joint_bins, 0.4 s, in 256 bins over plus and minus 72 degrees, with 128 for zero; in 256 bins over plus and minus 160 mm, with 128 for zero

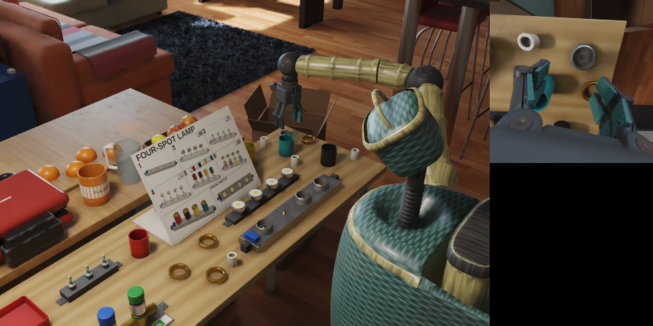R joints 130 57 47 82 -69 -86 31, 787 -545 96, -1 0 -100, -26 -97 0, 75. Torso joints 492. Base. Camera -328 1010 1120, 55 -64 -54, -76 -65 -1

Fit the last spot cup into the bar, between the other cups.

123 126 127 122 129 132 124 170 128 128 128 128
